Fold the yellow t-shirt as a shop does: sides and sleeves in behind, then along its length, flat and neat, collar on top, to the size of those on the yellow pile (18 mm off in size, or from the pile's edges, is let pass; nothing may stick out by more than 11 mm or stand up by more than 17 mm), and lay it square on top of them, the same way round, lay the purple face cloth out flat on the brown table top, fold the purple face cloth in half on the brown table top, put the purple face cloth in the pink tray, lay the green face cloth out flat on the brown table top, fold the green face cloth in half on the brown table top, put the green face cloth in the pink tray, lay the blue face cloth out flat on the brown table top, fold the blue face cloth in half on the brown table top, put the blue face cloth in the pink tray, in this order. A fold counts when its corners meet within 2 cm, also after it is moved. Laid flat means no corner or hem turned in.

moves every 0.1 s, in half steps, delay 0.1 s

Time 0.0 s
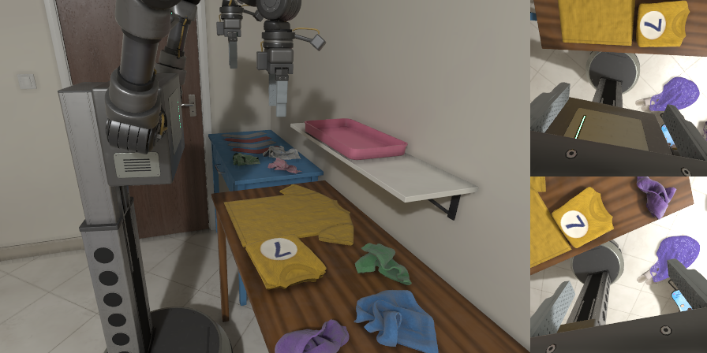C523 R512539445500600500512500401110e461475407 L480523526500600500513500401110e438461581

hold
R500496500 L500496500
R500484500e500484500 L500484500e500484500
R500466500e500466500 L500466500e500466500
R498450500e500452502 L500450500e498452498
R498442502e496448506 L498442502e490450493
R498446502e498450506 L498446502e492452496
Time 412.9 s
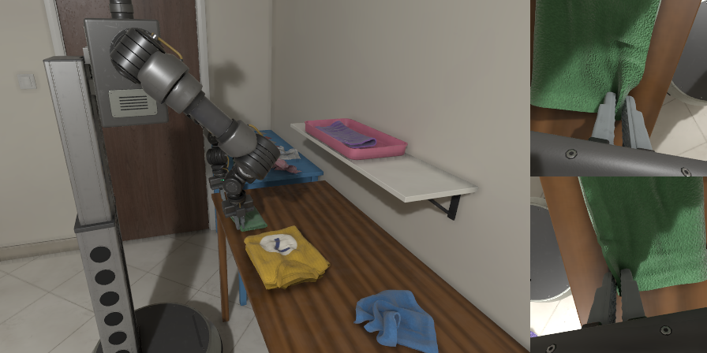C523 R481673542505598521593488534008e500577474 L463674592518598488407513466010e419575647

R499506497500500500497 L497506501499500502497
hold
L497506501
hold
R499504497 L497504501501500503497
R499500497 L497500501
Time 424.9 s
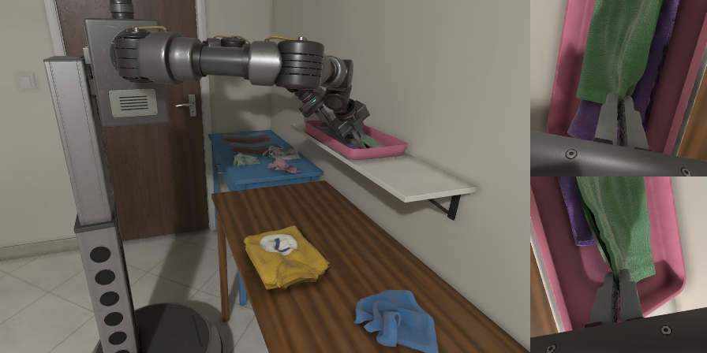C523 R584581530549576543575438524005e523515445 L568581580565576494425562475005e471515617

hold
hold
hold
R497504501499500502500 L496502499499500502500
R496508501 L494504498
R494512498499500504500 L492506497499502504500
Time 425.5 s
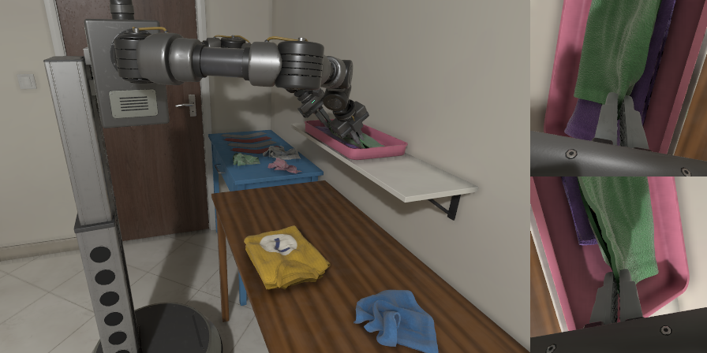C523 R584582530548576543575439524005e523516445 L567581580564576494425561475005e471515617

R492512497498502506500 L490508499499502504500
R492514497498502506500 L490506499498502506500
R492514499499502504500 L491506497498502506500
R494514498499500504500e501500504 L492506497
R494510498499500504500e501494503 L492506497499502504500
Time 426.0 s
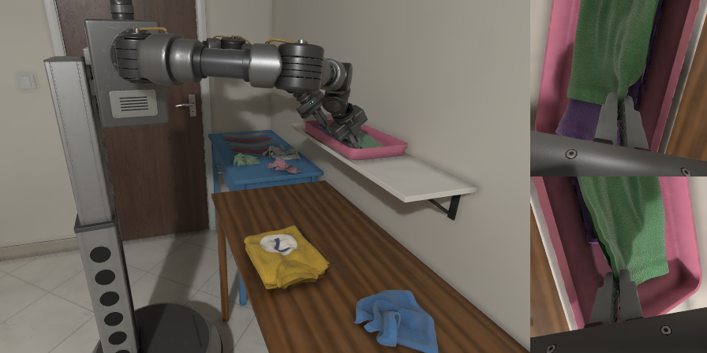C523 R582585530546578542578442524005e523517446 L565583580561579492422558476005e471515617

hold
R498502499
hold
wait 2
R500498500500500500515 L500498500500500500515
hold
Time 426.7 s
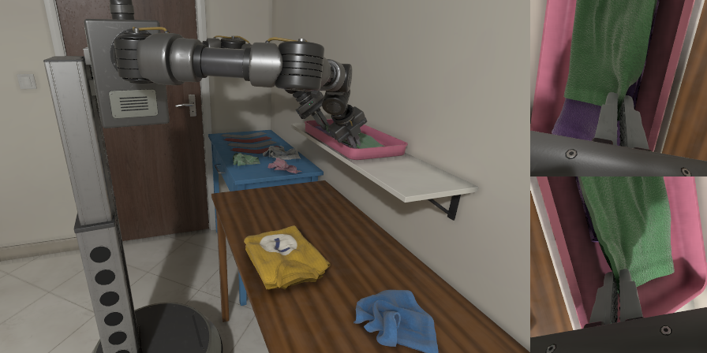C523 R581586529545579541578443524005e524516446 L564584580560579491421557476005e471515617

R502496501 L500498500
L500498500
R498498499499500504500 L498500499499500502500
R494502498497500508500 L494500498498500506500
R494500498496500511500 L493500496496500511500
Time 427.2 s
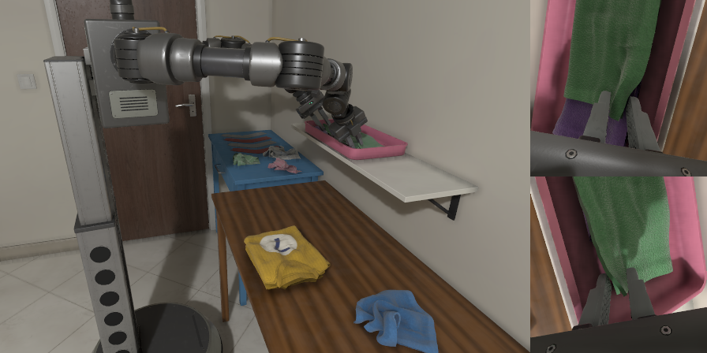C523 R582586529544580541579443524020e524516447 L564583580560580491421557476020e471515617

R494496498495500515500 L492496497495500515500
R494490498494500517500 L492492497494500517500
R491484497494502517500 L491488497494500517500
R491476497496502513500 L490480499496500513500
R492470497497500508500 L490474499497500508500
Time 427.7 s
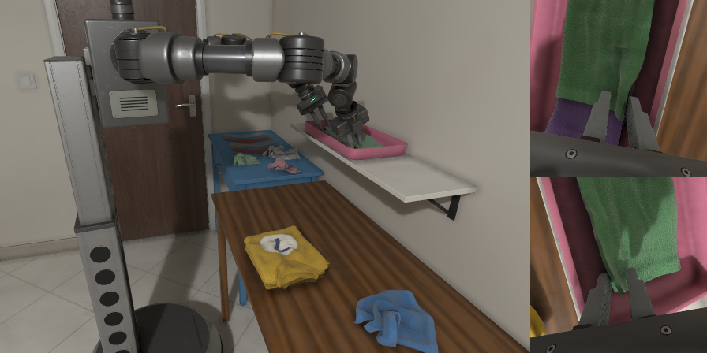C523 R580584529534586538585455526020e524513451 L563582579550586488415546474020e472513612

R493468496499500504500 L491470501499500504500
R493466496499500504500 L491472501499500504500
R496466494 L495470503
R495470496 L495470503
R496470494502498501500 L495468503498502499500
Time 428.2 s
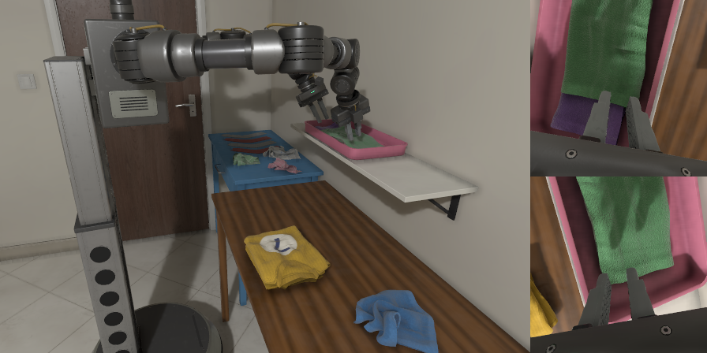C523 R579576528530588536587459526020e524507452 L561575579546588486413541473020e472508612

R494468494 L493468502
R494470494 L492466504
R494470494502500501500 L494466504498500499500
R496474494 L496470505
R497476495502498501500 L497474503497502501500
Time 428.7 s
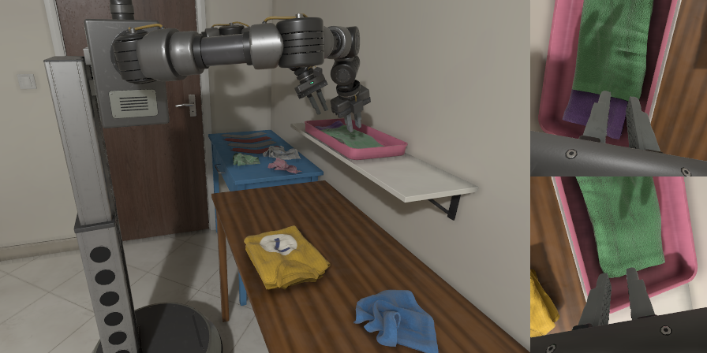C523 R577569526530588538587459527020e524504449 L559567580546587485413541473020e471503615

R497482497502498501500 L497478501497502501500
R497488497 L499486502
L499492502
hold
hold
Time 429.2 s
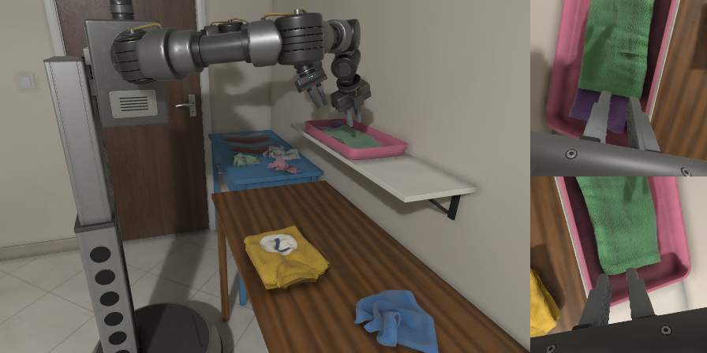C523 R577565525529587539587459527020e523502447 L559563580546587483413541473020e471501615

hold
R489500496 L487500496
R475500492 L473500491
R462498487 L461500489e486494535
R456496487 L458500488
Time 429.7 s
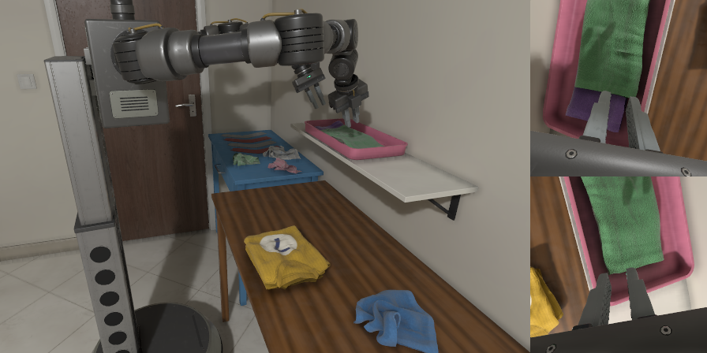C523 R574565524529587539587459527020e523502445 L556563579546587484413541473020e470501618

R460498489 L460498489
R465500491 L466500489
R481502494 L481500494
L492502497
hold
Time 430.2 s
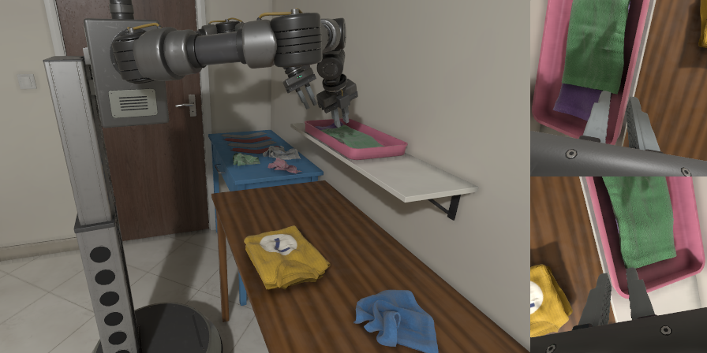C523 R566565522529587539587459527020e521503439 L548562577546587483413541473020e467500624

hold
hold
hold
hold
R497498501
hold
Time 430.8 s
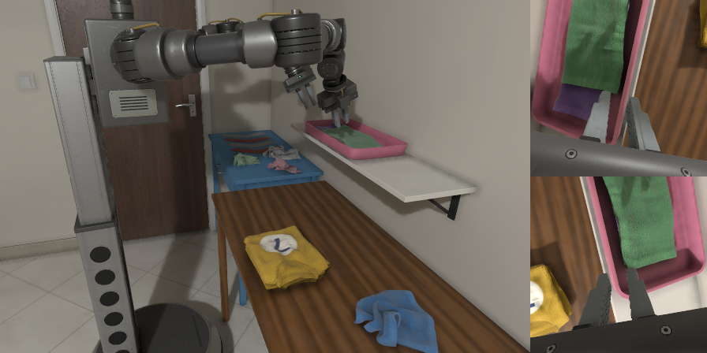C523 R566565522529587539587459527020e521503439 L548563577546587483413541473020e467500624

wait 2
R496500492499502502540 L493500502498500499540
R493500483e496492488 L485502501496498499540
R489500471497504501500 L473504504494498500540
R484502461496506499500 L463506504493496502530
R477506448496508501500 L451510507491496503500
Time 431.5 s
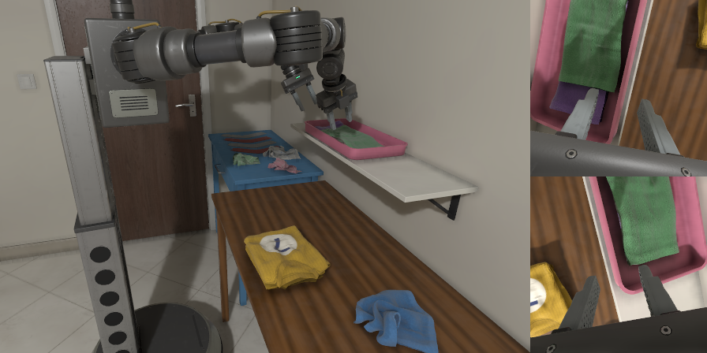C523 R565565519529588538588460526055e520501437 L546563577546587482413540472055e466501628

R476508439496510501500 L446512505489496503500
R475510430494510500500 L439514507484494503500
R474512426493510502500 L434516508484494503500
R473514422493512502500 L432520509484494505500
R476516420493512502500 L430522508484494505500
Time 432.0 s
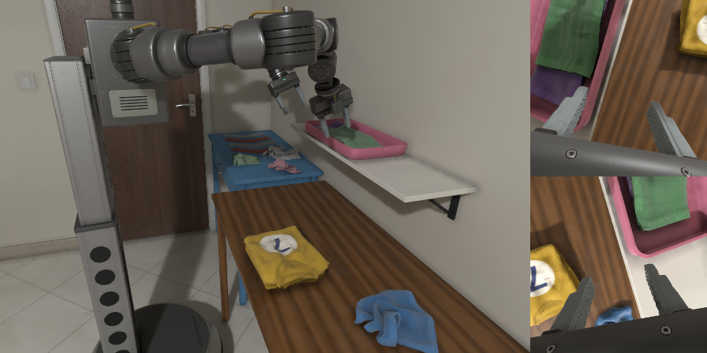C523 R559567504531590532590461520060e516502425 L532566579545585475414535463070e459507641

R479518417491514501500 L430524508482492504500
R483520418491514501500 L430524506482492503500
R489522418493512502500 L432526507480492502500
R494526418495512503500e466508451 L432528507481492500500e442540553
R496528418495512503500 L436530508482490498500e442538546
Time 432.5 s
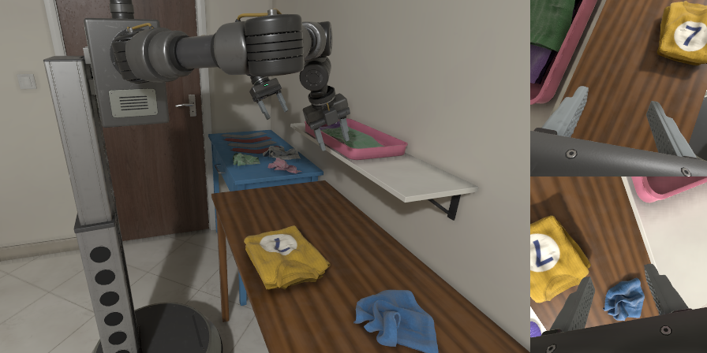C523 R554572484534591523592463513060e509505412 L515572581545582465416526453070e447516654

R497528419497512503500 L437532506482490498500
R499530420497510503500 L439532505480490496500
R501534422497510503500 L441532506480490496500
R500538424497510503500 L441536506482490496500
R499540426497510501500 L443536506482490496500
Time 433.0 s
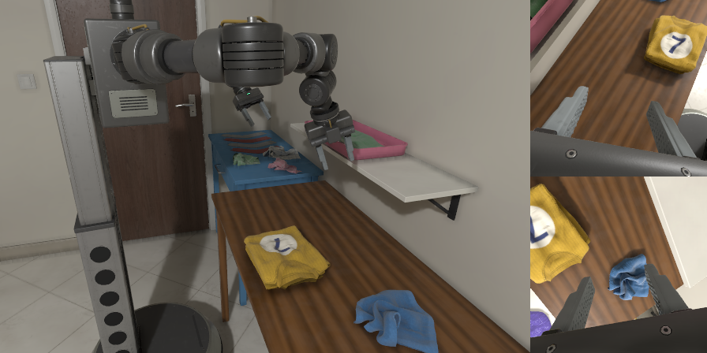C523 R554579463533593517594466505060e500508401 L499580583551574457421520442070e431528665

R502542425497510501500 L446538505482490496500
R502544425497510503500 L448538506483490494500
R503544427497510503500 L448538504483490494500
R505546428497510503500 L450542504482490496500
R506548430497510501500 L452542505484490497500
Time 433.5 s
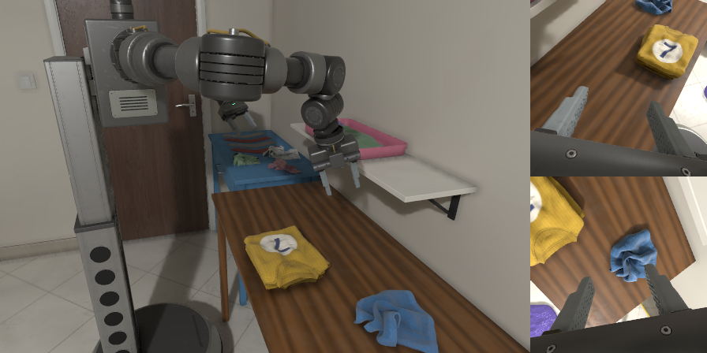C523 R554590445532594512595468498060e492513393 L486589584558566451427514433070e412542671

R509548434497510501500 L454542504485490495500
R509548434497508501500 L457542503485490495500
R511548436497508501500 L459542503484490497500
R511548441497508501500 L463540504484492497500
R511544447497508501500 L467536504487492496500
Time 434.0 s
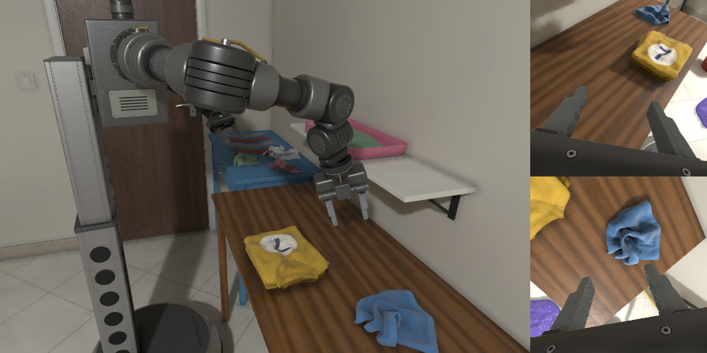C523 R557602428531595508595470491060e488516390 L474600585564557448434506425070e392553672

R511540455497506501500e507506504 L474532502489492496500
R510532463497506501500e505500504 L478526501491494497500
R509522473 L485520501492496497500
R506516483 L489514501
R501508492500502500500
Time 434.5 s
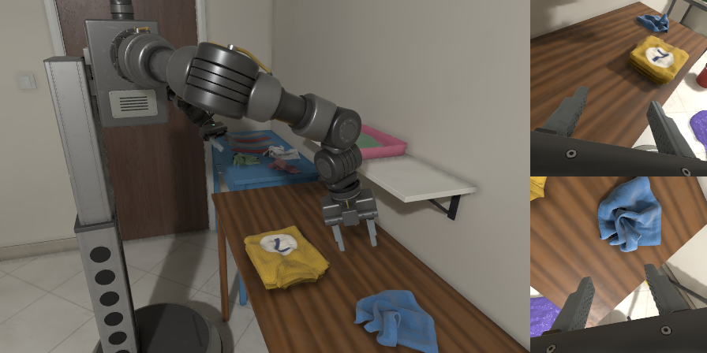C523 R559611417530595504595471486060e489518391 L468607585568550447438501421070e380558670

R501504496 L498502499
hold
hold
hold
R499502502 L498504499
R500512500e500512500 L498512499e502508501
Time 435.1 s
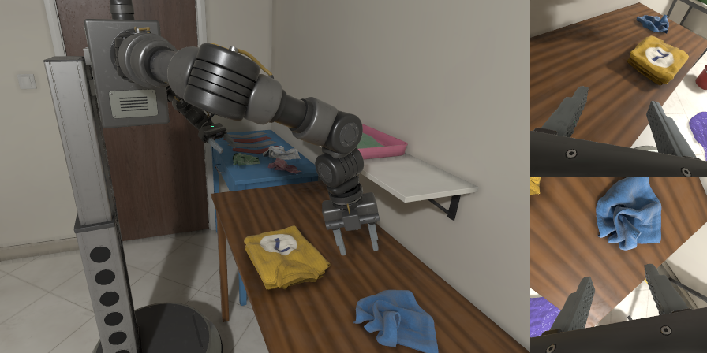C523 R560613416530595504594471485060e489518391 L468608585568550447439501421070e380558670

R500526500e500528500 L500526500e504522501
R498542499e500540500 L502540501e502538501
R500552500e502546501 L500554500e499548497
R500552500e503546503 L500554500e499548497
R500544500e502544501 L500546500e500544500
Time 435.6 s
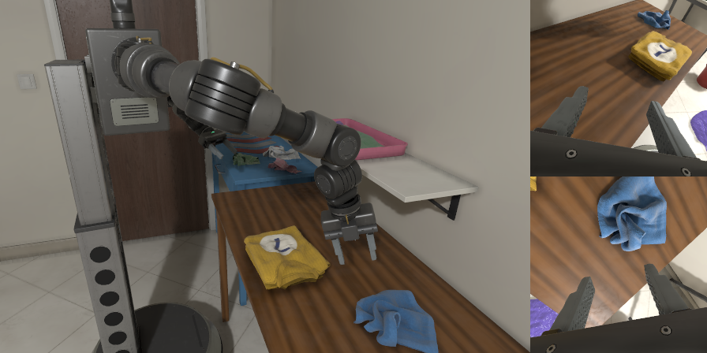C523 R559620416530595504595471485060e489525391 L467616585568550447438501421070e380565670

R498544499e500544500 L500544500e500544500
R498542499e500544500 L498540499e500542500
R500542500e500542500 L500542500e500542500
R500540500e500542500 L500542500e500542500
R500540500e500542500 L500542500e500542500
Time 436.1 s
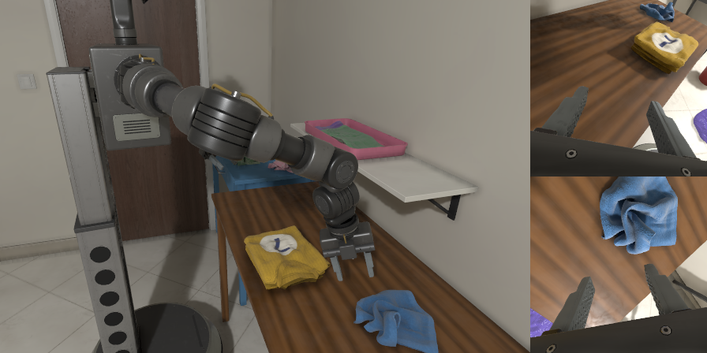C523 R559631416530595504595471485060e489536391 L467627585568550447438501421070e380576669

R500540500e500542500 L500540500e499542502
R500542500e500544500 L499540502e499542502
R499544502e500546500 L499544502e499544502
R499542502e498546499 L500542500e499544502
R500530500e497540497 L500532500e501538503
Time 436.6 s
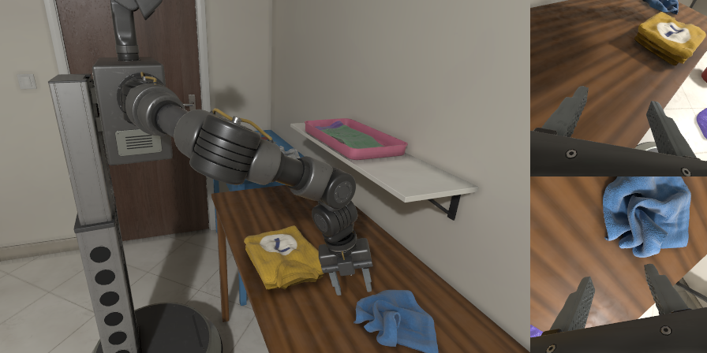C523 R559642416530595504595471485060e489547391 L467637586568550447438501421070e380586670

R500514500 L500514500e501520503
Le499506502
R500498500
hold
R500502500
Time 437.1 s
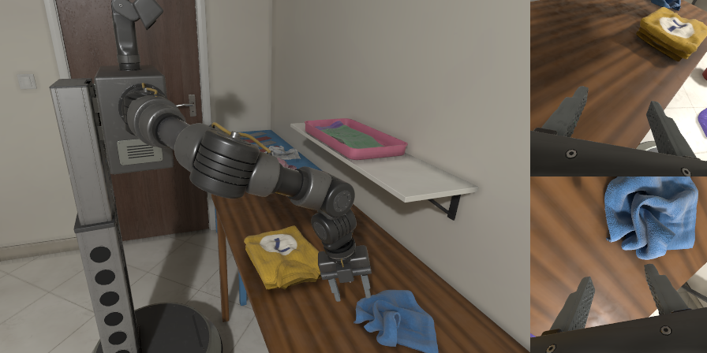C523 R559646416530595504594471485060e489552391 L467641585568550447438501421070e380591670

hold
R501502498500498500495
R502502494497494501500
R506502489496490501500
R509504484492484499495
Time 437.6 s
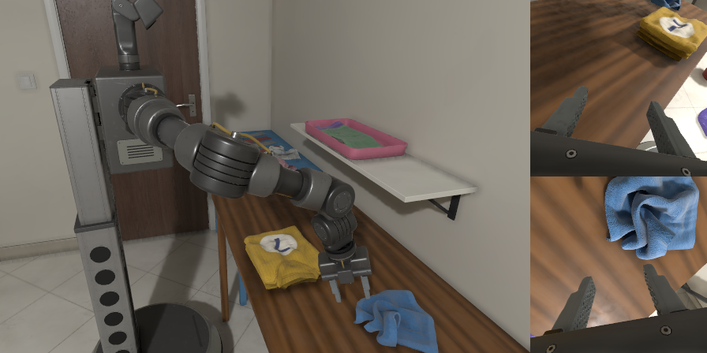C523 R560646416530595504595471487055e489552391 L467642585568550447438501421070e380591670

R512506477489478501500
R514506471487472500495
R516506470485470499500
R516506470485470499495
R516508470485470501500
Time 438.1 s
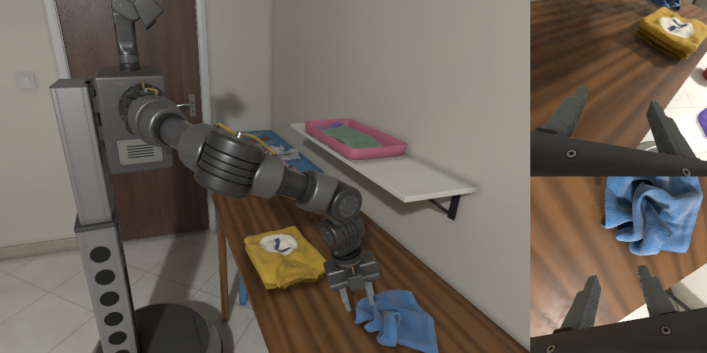C523 R563647410529596501595471508045e491552392 L467642585568550447438501421070e380591670

R517508468485470501495
R517508468485470499500
R517506468485470499500
R516506470485468499500
R518506470485470499500
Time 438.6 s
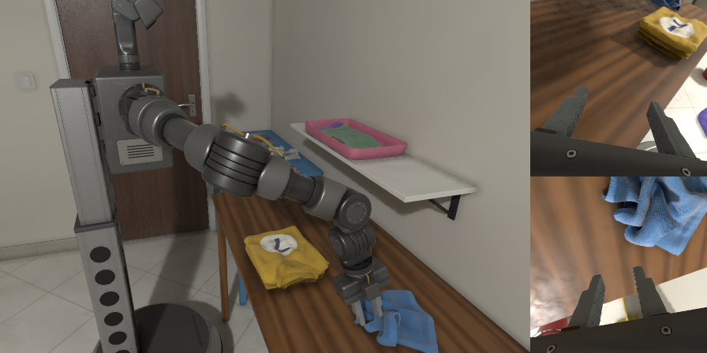C523 R567649402529596497589474537035e493553395 L467642585568550447438501421070e380591670

R517508468485470501500
R517508468485470501497
R517508468485468499500
R517506468485470499500
R516506470485472499500
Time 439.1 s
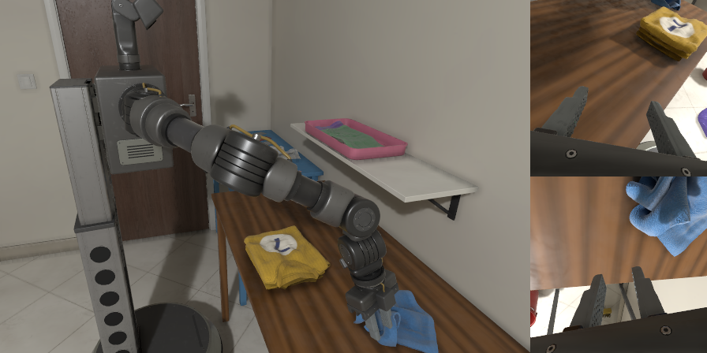C523 R572651394530595493576481562032e497554398 L468642585568550447438501421070e380591670

R515506473487474500500
R512506477489478501500
R509502484492482499500
R506502489494490500500
hold
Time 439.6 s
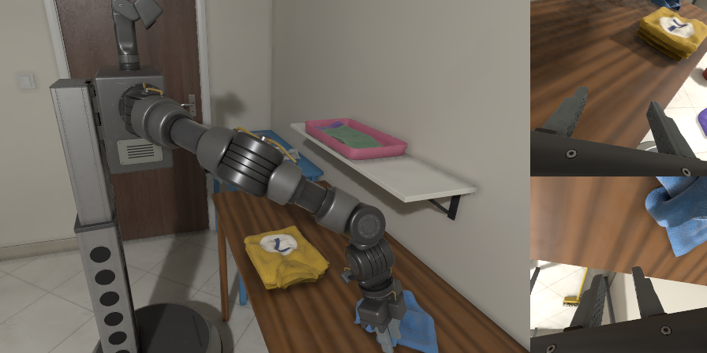C523 R575653388532594490561488578032e499556401 L468642585568550447438501421070e380591670

hold
hold
B503500500
B513500500
B528500500
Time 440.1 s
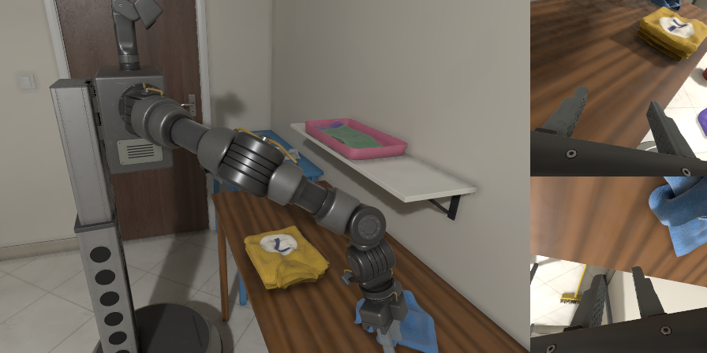C523 R575653388532594489560489579032e500556401 L468641586569550447438501421070e380591670

R507502504500498500500 B543500500
R511506506 B552500500
B555500500
B553500500
B544500500
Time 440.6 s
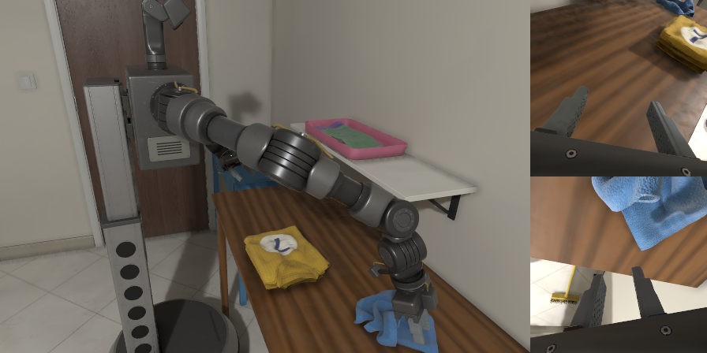C523 R597653396532594489559489580032e520556409 L489642594568550447439500421070e400591678

B529500500
B514500500
hold
hold
hold
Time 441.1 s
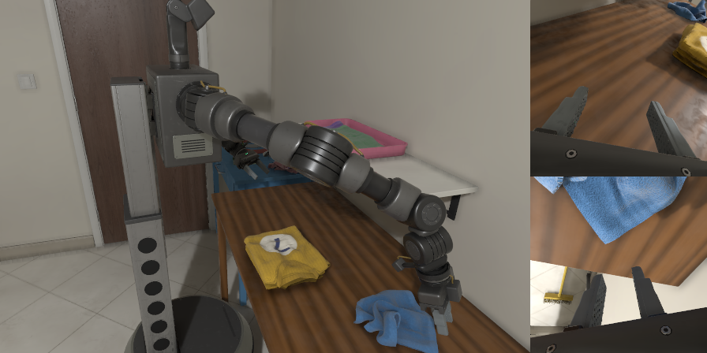C523 R609653401532594489559489580032e533556415 L501642599568550447438500421070e413591684

L502502501
hold
hold
hold
hold
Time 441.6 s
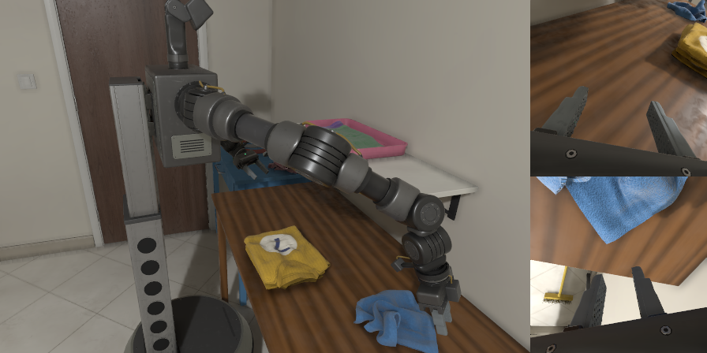C523 R609653401532594489559489580032e533556415 L501642599568550447439500421070e413591684

hold
hold
R501512503
R499524504
R497536508
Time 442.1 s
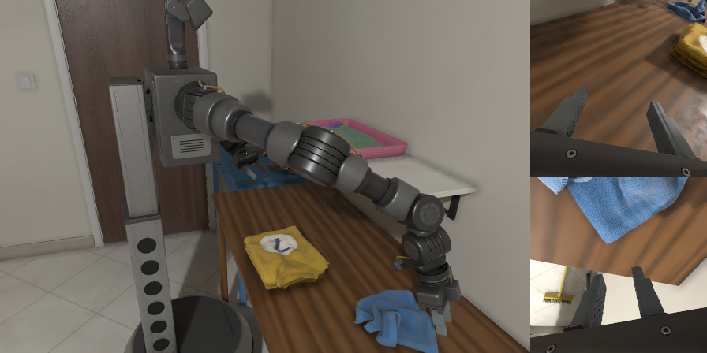C523 R609653401532594489559489580032e533556415 L501642599568550447439501421070e413591684

R501542509
R501546509
R501544509
R499538508
R500530506
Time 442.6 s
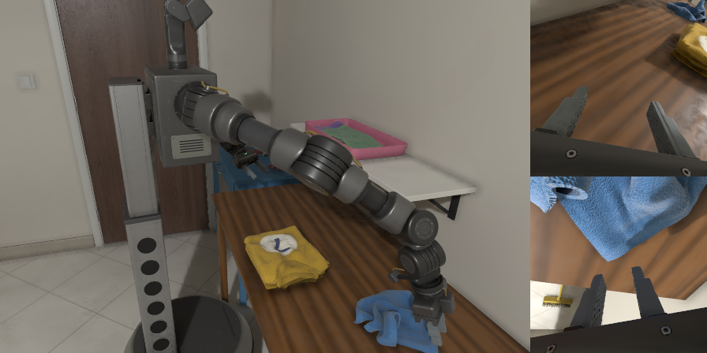C523 R609664403532594489559489580032e535563419 L501642599568550447439501421070e413591684

R499518504
R499508502
hold
hold
R498504499500502500500
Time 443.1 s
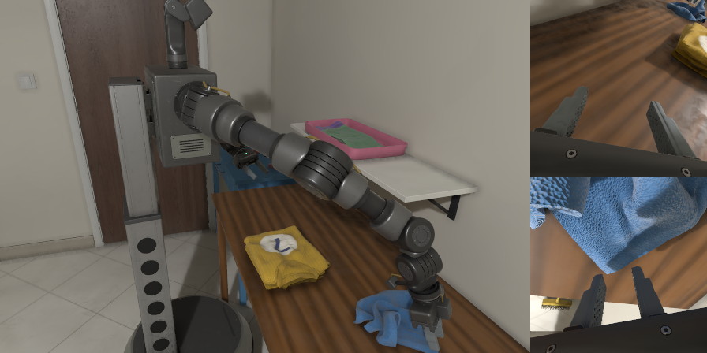C523 R609668404532594489559489580032e536566421 L501642599568550447439501421070e413591684

R497510497
R497514497
R495516496501500498500
R497514497
R495512496
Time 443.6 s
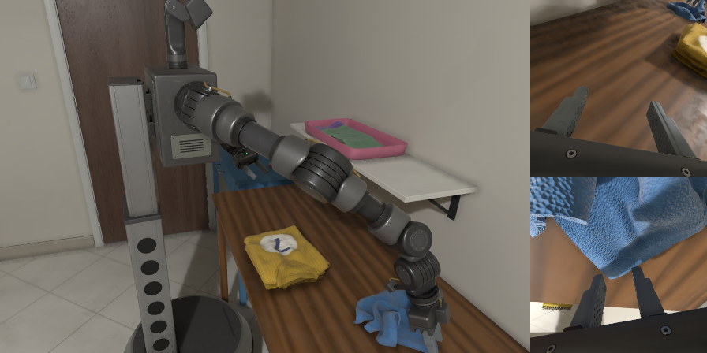C523 R608671404533594489560488579032e536568421 L501642599568550447439501421070e413591684

R499508497
hold
hold
hold
R500502500
R500506500
